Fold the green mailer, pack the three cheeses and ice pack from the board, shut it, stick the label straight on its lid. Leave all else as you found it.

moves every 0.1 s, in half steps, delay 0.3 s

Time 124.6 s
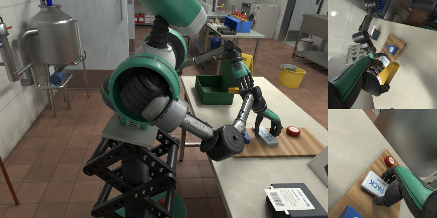C529 R618646466503599487598500519055t515509625i521579626m504579626r487577622l473575609e550607395 L602615514541591498504500600036t515479624i521429625m504426625r487426621l472431610e517607563

Rt500513499m500497500r500499500
Rt500514498i500492499m500494499r501498499l500498500
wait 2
R500476500t499514499r500499500e509486498
R497448500
R492418496500494500500
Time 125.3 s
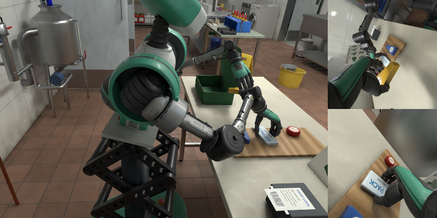C529 R618646466503599487598500519054t516511624i521580625m504580625r488578621l472576610e550607395 L602615514541591498504500600036t515479624i521429625m504426625r487426621l472431610e517607563

R481406489500486500500
R470406478499476498500
R459418466498470501500
R457444450498468501500e493494429
R457468437500468500500e482502415
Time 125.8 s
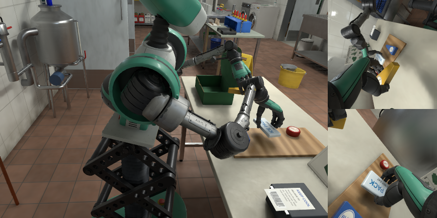C529 R616630465504599487597500525054t515511625i521580625m504580625r488578621l472576610e552602390 L602615514541591498504500600036t515479624i521429625m504426625r487426621l472431610e517607563

R457484422500466500500
R458488409500466503500
R456490397500466503500
R454490391498466501500
R456492387500466500500
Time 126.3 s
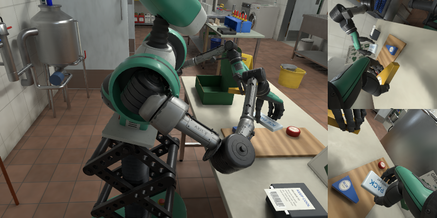C529 R605619449508599488585499552054t515511625i521580625m504580625r488578621l472576610e547603368 L602616514541591498504500600036t515479624i521429625m504426625r487426621l472431610e517607563

R459492388500466500500
R463494390498468501500
R465494396498472501500
R469494408500476503500
R473496420500480503500
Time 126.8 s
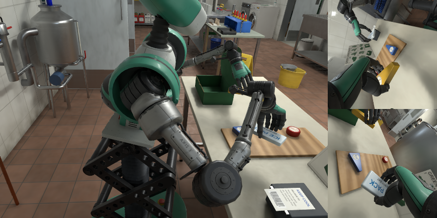C529 R594617422512599491566499575054t515511625i521580625m504580625r488578621l472576610e527600342 L602615514541591498504500600036t515479624i521429625m504426625r487426621l472431610e517607563

R480496437500484503500
R486498455500488500500
R493498475
hold
hold
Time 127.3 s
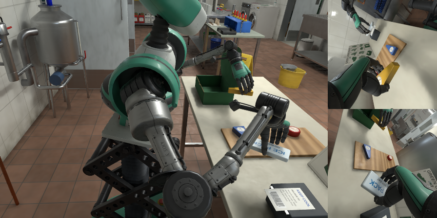C529 R588615402512599493550500586054t515511625i521580625m504580625r488578621l472576610e512593330 L602615514541591498504500600036t515479624i521429625m504426625r487426621l472431610e517607563

hold
Rt501514498 B499501500
B497505501
B494511501
B490517502
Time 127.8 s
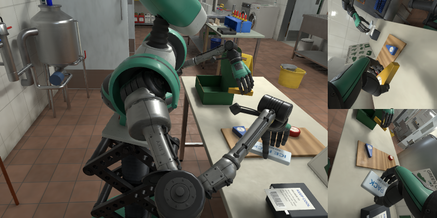C529 R587615400512599493549500587054t515511625i521580625m504580625r488578621l472576610e511593329 L602615514541591498504500600036t515479624i521429625m504426625r487426621l472431610e517607563

B487523502
B484528503
Lt501487497m500505499r500502500 B481533504
B478536505
B476540505
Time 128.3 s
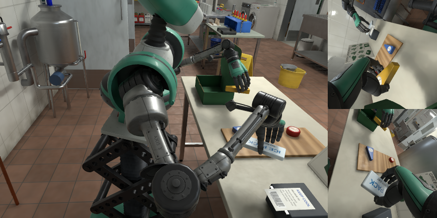C529 R584615408512599493549500587053t515511624i521580625m504580625r488578621l472576610e508593340 L598615523541591499504500600036t515479624i521429625m504426625r487426621l472431610e512607573

B475543505
B473546505
B472548505
B471549505
B472548506
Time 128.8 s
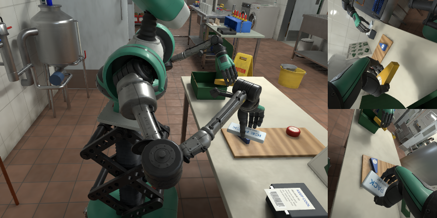C529 R575615432512599494547500588053t515511624i521580625m504580625r488578621l472576610e500593363 L588615547541591500502500600036t516479624i521429625m504426625r487426622l472431610e500607596

B472547506
B473547505
B473545505
B475542505
B477538505
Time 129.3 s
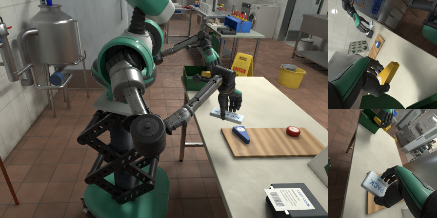C529 R564615461513599494545500589053t515511624i521580625m504580625r488578621l472576610e490593390 L575615576541591500500500600036t516479624i521429625m504426625r487426622l472431610e486607623

B480535504
B482530503
B485525503
Lt499488497r500502500 B489520502
B492514502
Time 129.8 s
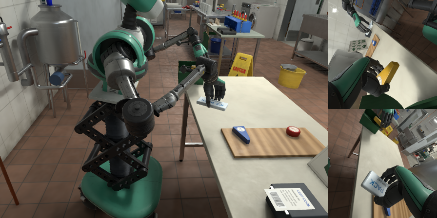C529 R555615484513599494544500590053t515511624i521580625m504580625r488578621l472576610e483593410 L563615599541591501498500600036t516479624i521429625m504426625r487426622l472431610e474607644

B495508501
B498505501
B498509501
B496519502
B493531503
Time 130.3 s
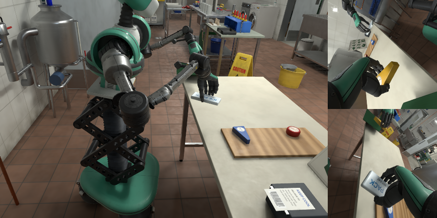C529 R551615493513599494543500590053t515511624i521580625m504580625r488578621l472576610e480593418 L559616608541591501498500600036t516479624i521429625m504427625r487426622l472431610e470607651

B491541504
B490547505
B489549505
B490547505
B491542504
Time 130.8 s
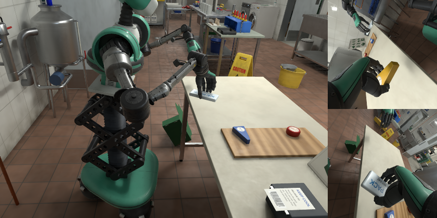C529 R550615508513599494542500591053t515511624i521580625m504580625r488578621l472576610e479593435 L556615623541591502497500600036t516479624i521429625m504427625r487426622l472431610e467607668

B493534504
B495524503
B497513502
Lm500505498r501503499
hold
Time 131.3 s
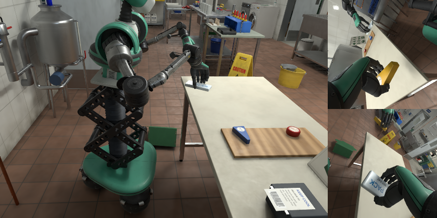C529 R547615532513599494541500591053t515511624i521580625m504580625r488578621l472576610e478593456 L551616648541591502495500600036t516479624i521429625m504427625r487426622l472431610e462607689

Rt499514499m501495499
hold
hold
R523508480500488500500 L519514488
R546520452500476500500 L539530472500498500500
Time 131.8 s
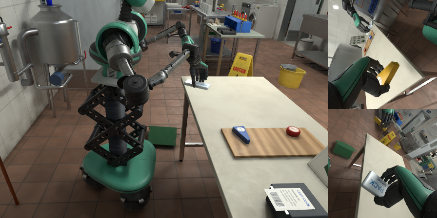C529 R547615533513599495541500591054t515511624i521580625m504580625r488578621l472576610e477593456 L551615649541591502495500600036t516480624i521429625m504427625r488427621l472431610e461607689

R566528434500468500500 L555542463
R572530429500464500500 L561546461499498498500
R573532428497462500500t501514499i499493499r499499500 L560548464497498500500
R573534428497464500500 L554550468
R570536436499468498500 L543552480
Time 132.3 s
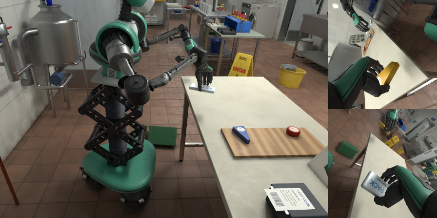C529 R557620524513599497524500597054t514511624i521580625m505580625r488578622l472576610e481595459 L559622644540591503494499600036t516480624i521429625m504427625r488427621l472431610e469608688

R561540448499472498500 L533554490
R547544466499482498500 L525556496
R537550482497490500500 L517558499
R527562492 L510554500
R520568497 L506546501
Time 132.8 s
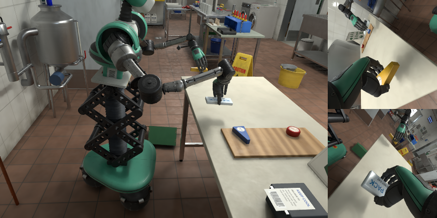C529 R574629508514599501495499600054t515511624i520580625m505580625r487578622l472576610e494596469 L571636638540592503493500600036t516480624i521429625m504427625r488427621l472431610e476612682

R510566500 L500536500
R506550501 L500528500
R500534500 L500518500
R498522501t501511499i500495499m500496499 L500510500t499490498i500504499m500504499r500501500
R499512498t500504500i500498500m500499500 Lt499497500i500501500m500501500
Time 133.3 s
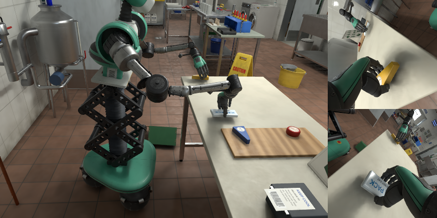C529 R580646507513599501493500600054t515511624i520580625m505580625r487578622l472576610e497600474 L573649638540592503493500600036t516480624i521429625m504427625r488427621l472431610e475615679

Rt500499500i500501500m500501500r500501500l500501500 L498504501500498500500t500501500i500499500m500499500r500499500l500499500
Rt500499500i500501500m500501500r500502500l500502500 Lt500501500i500499500m500498500l500498500
Rt500498500i500502500m500502500r500503500l500503500 Lt500501500i500498500m500498500r500498500l500497500
R500500500t500498500i500502500m500503500r500503500l500503500 Lt500502500i500497500m500497500r500498500l500497500
Rt500495500i500506500m500506500r500507500l500507500 Lt500505500i500492500m500495500r500494500l500493500
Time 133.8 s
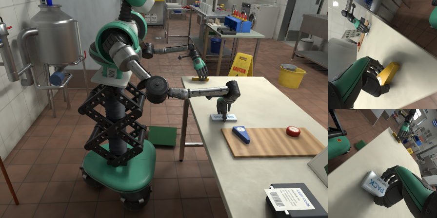C529 R580650507514599501493500600056t515510624i521581625m504581625r487578621l472576610e497601475 L573650638541591503493500600039t516481624i521428625m504426625r488425621l472431610e474616679

Rt500497500i500505500r500507500l501508500 L500502500t500505500i500490500r500495500l501490500
Rr501505500l501507500 Lt500503500i500490500l501491500
Li500493500
Rr501501500l500503499
Li500497501
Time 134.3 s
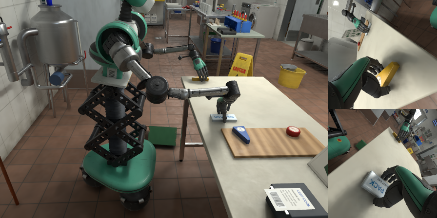C529 R580650507514599501493500600066t515506624i521587625m504587625r487587621l473587610e497601475 L573651638541591503492500600051t515486624i521420625m504420625r488419621l473419610e474616679

hold
Rl499503499
Li501499500
R500496500 L500500500i501500500
R500480500 L500488500
R500458500 L500474500i501501500
R496432501 L500460500i500502500
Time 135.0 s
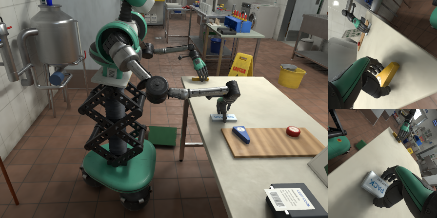C529 R580650507514599501493500600067t515506624i521587625m504587625r488588621l473587610e497601475 L573651638541591503492500600053t515487624i521417625m504420625r488419621l473418610e474616679

R490416500e497472480 L497452500
R482414499e492472473 L493442500i500502500
R469422496 L487432500i500501500
R452444484501494504500 L482432499
R436462469500490507500 L476432498
